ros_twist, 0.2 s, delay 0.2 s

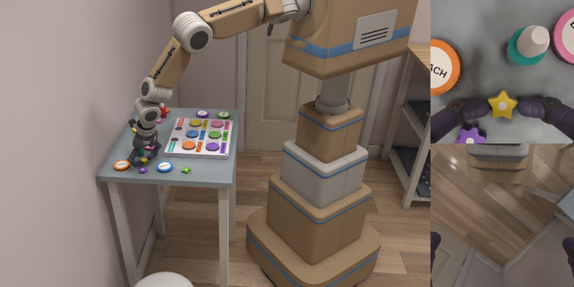R 283 29 1096, 0 0 -100, 0 100 0, 126, tips 0 -74 146, 0 74 147. L 165 725 784, 25 6 -97, 24 -97 0, 25, tips 0 22 129, 0 -20 130. Base. Camera -893 1078 1559, 72 -44 -54, -53 -85 -2

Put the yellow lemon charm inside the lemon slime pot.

right_twist: {linear: {x: -0.002, y: -0.003, z: 0.001}, angular: {x: 0.00, y: 0.00, z: 0.00}}
right_gripper: {position: 0.126}
right_thumb: {thumb_x: 0.000, thumb_y: 0.000, thumb_z: 0.000}
right_index: {index_x: 0.000, index_y: 0.000, index_z: 0.000}
left_twist: {linear: {x: 0.064, y: -0.166, z: 0.123}, angular: {x: -0.02, y: 0.02, z: 0.61}}
left_gripper: {position: 0.009}
left_thumb: {thumb_x: 0.000, thumb_y: 0.000, thumb_z: 0.000}
left_index: {index_x: 0.000, index_y: 0.006, index_z: 0.000}
cmd_vel: {linear: {x: 0.000, y: 0.000}, angular: {z: 0.00}}
